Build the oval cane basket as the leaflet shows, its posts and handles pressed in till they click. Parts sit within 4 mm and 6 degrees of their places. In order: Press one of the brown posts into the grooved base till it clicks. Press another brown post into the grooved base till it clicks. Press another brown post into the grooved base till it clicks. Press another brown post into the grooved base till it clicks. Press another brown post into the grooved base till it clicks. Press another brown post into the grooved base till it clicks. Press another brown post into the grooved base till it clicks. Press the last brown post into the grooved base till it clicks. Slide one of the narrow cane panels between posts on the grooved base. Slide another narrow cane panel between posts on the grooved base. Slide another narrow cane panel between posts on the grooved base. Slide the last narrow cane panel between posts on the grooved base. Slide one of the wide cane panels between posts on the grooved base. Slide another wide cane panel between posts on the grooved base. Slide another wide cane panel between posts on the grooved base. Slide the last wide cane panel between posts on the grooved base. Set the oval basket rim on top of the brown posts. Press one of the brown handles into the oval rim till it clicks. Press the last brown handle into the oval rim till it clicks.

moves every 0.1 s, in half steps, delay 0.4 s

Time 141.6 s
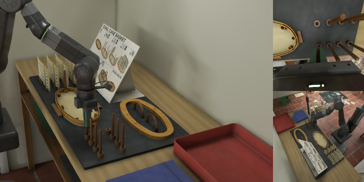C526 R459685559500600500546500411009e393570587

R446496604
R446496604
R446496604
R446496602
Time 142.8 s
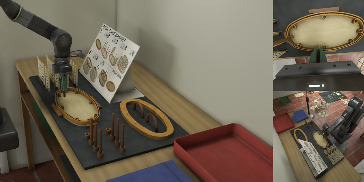C526 R425680625500600499546499411009e359560605

R493524518
R500516504
hold
hold
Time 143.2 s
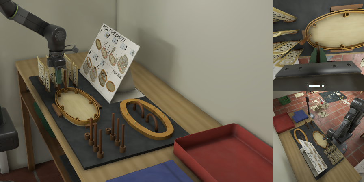C526 R415681643500600499546499411009e357560609

hold
hold
R498500498
R500500496
hold
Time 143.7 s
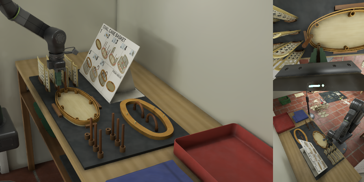C526 R415684644500600500546500411009e359560611

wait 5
R500510500
R500522500
R500530500
R500532500
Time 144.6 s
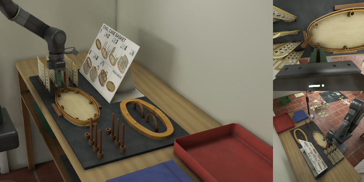C526 R415684644500600500546500411009e359560611

R500530500
R498524498
R500526498
hold
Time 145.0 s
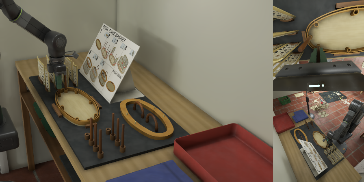C526 R415690644500600500546500411009e361561614

hold
hold
R498518498500502500519
R498512498
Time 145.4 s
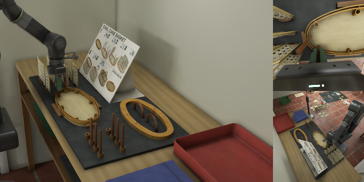C526 R415691644500600500547500412009e363561615

R498508500
R500504500
R500494498
R500488498
R498468500
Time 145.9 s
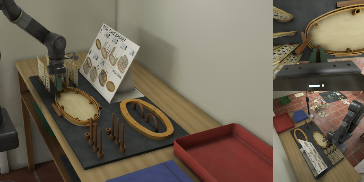C526 R415691644500600500546500411021e363562615

R500442500
R500412498
R505394492
R520398473
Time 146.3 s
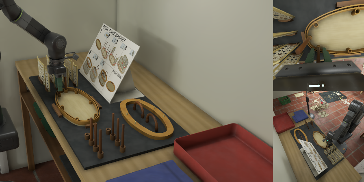C526 R415690644500600500546500411028e362562615

R540416449
R560452426
R571482413
R575498407
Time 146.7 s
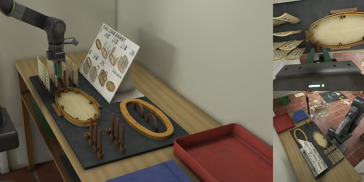C526 R416670642501600501546500411028e352559604

R577502405
R577504405
R575504405498498500500
R575502405
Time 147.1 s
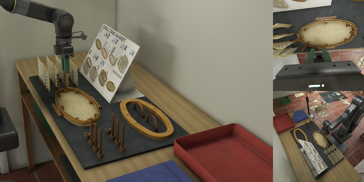C526 R430660626500600501546501411028e351558601

R577502405
R577504405
R575504405
R575502405
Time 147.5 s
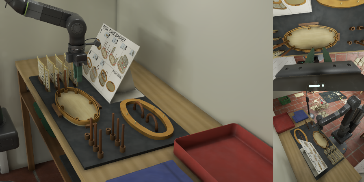C526 R446660605500600501546501411028e362560601

R575502405
R575504407
R571506409
R562516420
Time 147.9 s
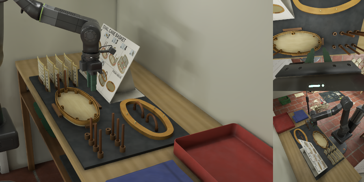C526 R463661585500600501547501412028e378564598

R549526437
R527530466
R507530490
R498518502
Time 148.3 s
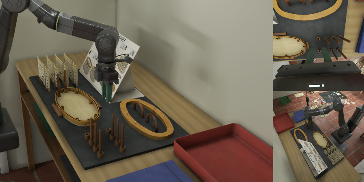C526 R480662564500600501547501412028e395571591

hold
hold
hold
hold
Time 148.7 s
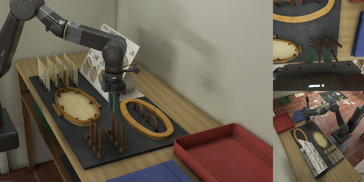C526 R485669558500600501547501412028e403577587

R496498502
hold
R496496502
hold
R498498502
hold
R498516502
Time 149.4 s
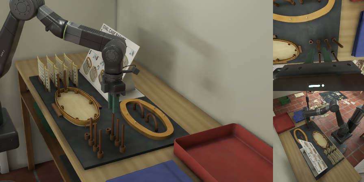C526 R485669558500600500547500412028e403577587

R496544502
R498572500
R498588500
R496580502
R498556502
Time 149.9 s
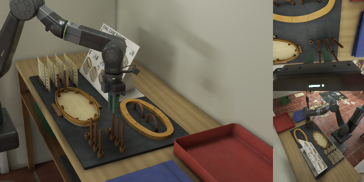C526 R485670558500600500547500412028e404577587

R498530500
R496512500
hold
hold
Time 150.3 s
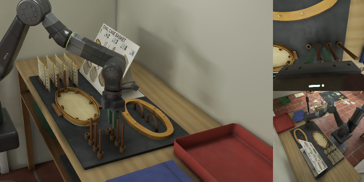C526 R485688558500600500547501411028e410582586

hold
R498498502500500500472
hold
hold
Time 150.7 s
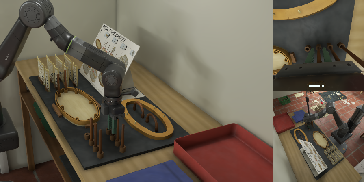C526 R485692558500600500547500411028e412583586

hold
hold
hold
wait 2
R498470502
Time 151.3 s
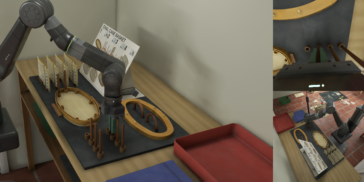C526 R485692558500600500547500411009e412583586

R493446508
R477446542
R458462579
R444480600
R440490610
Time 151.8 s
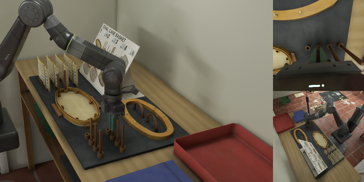C526 R485688558500600500547500411009e411582586

R440494612
R440496612
R440496612
R438496612
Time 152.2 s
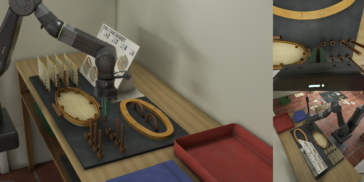C526 R475681576500600500547500411009e400574593

R440496612
R440494612
R440494612
R440496612
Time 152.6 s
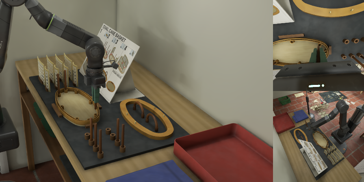C526 R462681601500600500546500411009e389568603

R442496612
R442496610
R446500602
R453508587
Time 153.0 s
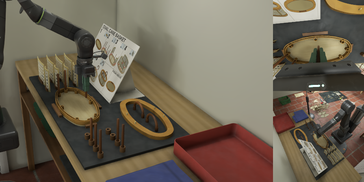C526 R449680626500600500546500411009e378565611

R472520552
R488526521
R498518506
hold
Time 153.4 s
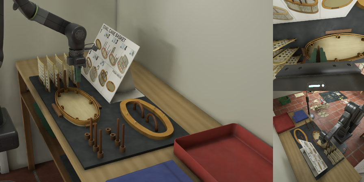C526 R437680649500600500547499411009e371564617

hold
hold
hold
hold
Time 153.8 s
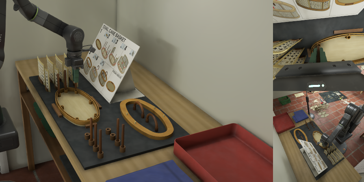C526 R434684654500600500546500411009e372565621

R500500496
hold
hold
hold
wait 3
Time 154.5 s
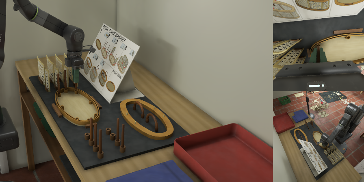C526 R434684654500600500547500411009e372565621

R500510500
R500522500
R500528500
R498530498
R498530498
R498524500
R498524498500502500500
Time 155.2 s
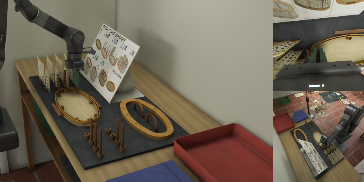C526 R434688654500600500547500411009e374566622

hold
R498524498
hold
R498522498498500502519
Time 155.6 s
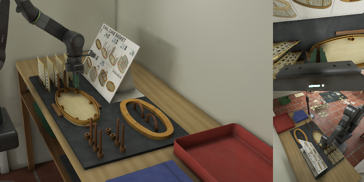C526 R434691654500600500546500411009e376567624

R498518498
R498512498
R498506498500500500500
R500500500
R498494500
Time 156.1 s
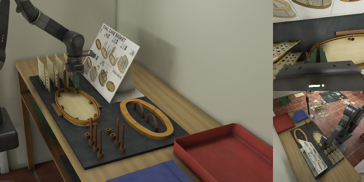C526 R434691654500600500546500411009e376567624

R498488498
R498466498
R500442500
R500414498
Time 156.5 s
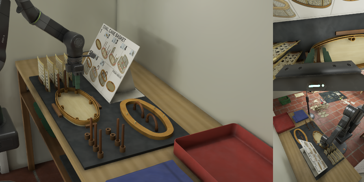C526 R434691654500600500546500411028e376567624

R501396492
R507398466
R517416437
R525450410
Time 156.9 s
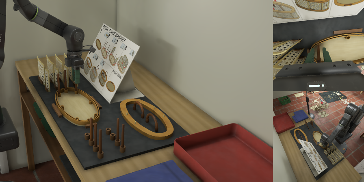C526 R434682654500600500546500411028e372565621

R530484394
R533500386
R533504386
R531504384
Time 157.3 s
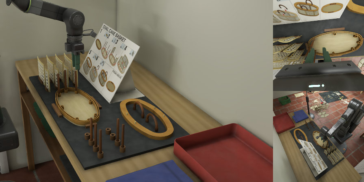C526 R437662644501600500546500411028e363561611

R531504384
R533504384
R533506386
R533506386
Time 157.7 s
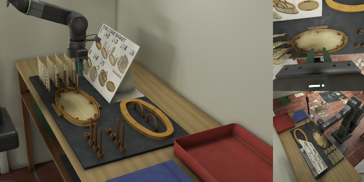C526 R444661619500600501546501411028e363560605

R533504384
R533506384
R533506386
R533504386
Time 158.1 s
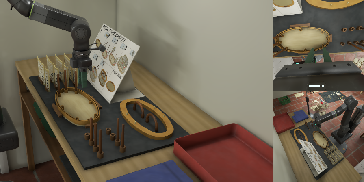C526 R451662594500600501546501411028e368561600

R532506388
R528510400
R522514419
R512522453
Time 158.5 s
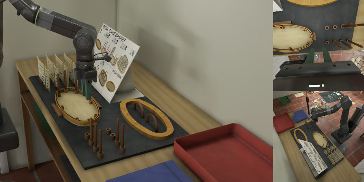C526 R459663569500600501546501411028e378564594

R503526482
R500516498498500500500
hold
R498500502
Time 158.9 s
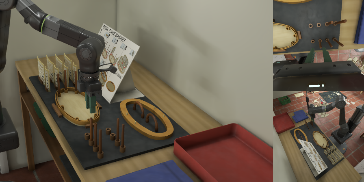C526 R465666548500600501546501411028e388568585

hold
hold
hold
hold
R498498502
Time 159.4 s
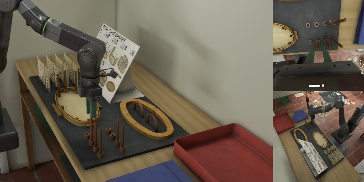C526 R465669547500600500546500411028e390570584

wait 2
R498530502
R498564502
R498584502
R498586502
R498570502
R498546502
R498520502
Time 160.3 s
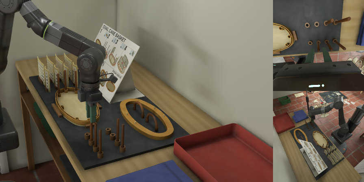C526 R465676547500600500546500411028e393571583

hold
hold
hold
R498498500500500500472
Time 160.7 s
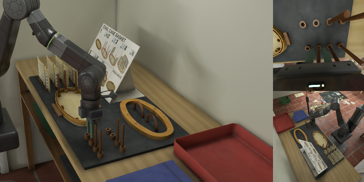C526 R465691548500600500546500411028e400576581

hold
hold
hold
hold
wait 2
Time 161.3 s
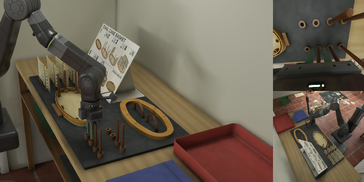C526 R465692547500600500546500411028e401576581

hold
R498472502
R493446508
R473448538
R452464573
R441478594
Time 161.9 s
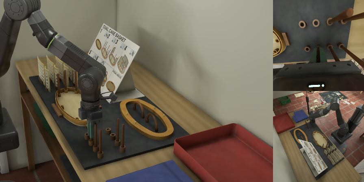C526 R465692547500600500546500411009e401576581

R436490602
R434494603
R434494603
R434494603
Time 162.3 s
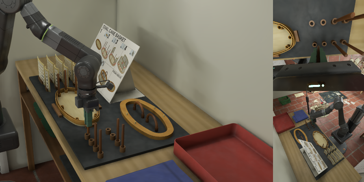C526 R460682556500600500546500411009e391570587

R434496603
R434496605
R436496604
R441500592
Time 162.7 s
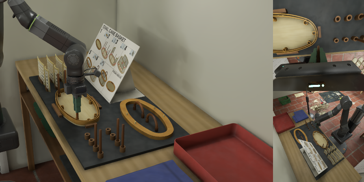C526 R446681578500600499546499411009e376563596

R450508577
R470518548
R489526519
R500518506
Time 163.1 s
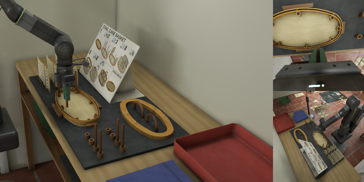C526 R431680601500600499546499411009e362560601

R500506502
hold
hold
hold
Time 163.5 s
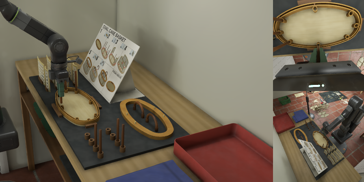C526 R424683612500600500546500411009e359560603

hold
R500500498
R502500498
hold
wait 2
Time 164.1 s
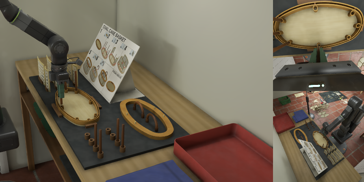C526 R424684612500600500546500411009e360560603

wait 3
R498510500
R500522500
R500530500
R500532500
R500530500
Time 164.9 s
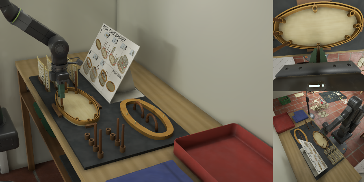C526 R425684612500600500546500411009e360560603

R498524500
R498526500
hold
hold
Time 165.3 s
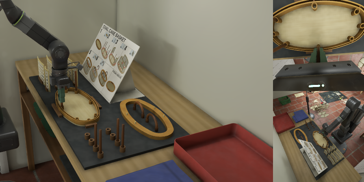C526 R425690612500600500546500411009e366561605

hold
R498518500500500502519
R498512500
R498508500
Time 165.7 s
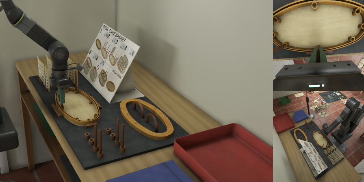C526 R425691612500600500546500411009e366561606

R498504500
R500498500
R500488500
R498464500
R498436500
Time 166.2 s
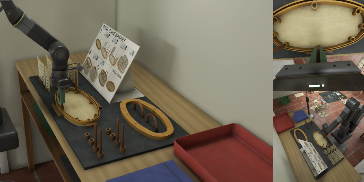C526 R425691612500600500546500411017e366561606

R500406498
R504388494
R524392476
R548412451
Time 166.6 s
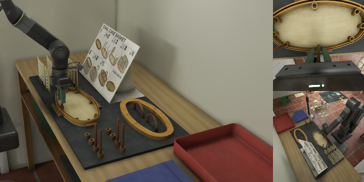C526 R425688612499600500546500411028e363560604

R571452431
R586488416
R593506411
R593510409
